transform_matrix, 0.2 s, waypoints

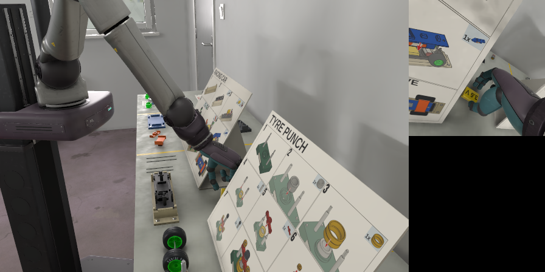R 548 -108 36, 0 0 -100, 100 7 0, 37, tips 15 21 124, 23 73 125, 6 73 125, -10 40 66, -22 39 60. Base. Camera 631 -906 482, -16 92 -35, 99 16 -3
matrix: -0.071 0.997 -0.002 0.548 0.997 0.071 -0.002 -0.108 -0.001 -0.002 -1.000 0.036; gripper: 0.037; thumb: 0.015 0.021 0.124; index: 0.023 0.073 0.125; middle: 0.006 0.073 0.125; ring: -0.010 0.040 0.066; little: -0.022 0.039 0.060
base: 0.000 0.000 0.000

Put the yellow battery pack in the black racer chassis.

matrix: -0.070 0.998 0.000 0.549 0.998 0.070 -0.002 -0.107 -0.002 0.000 -1.000 0.021; gripper: 0.030; thumb: 0.015 0.025 0.124; index: 0.023 0.068 0.125; middle: 0.006 0.068 0.125
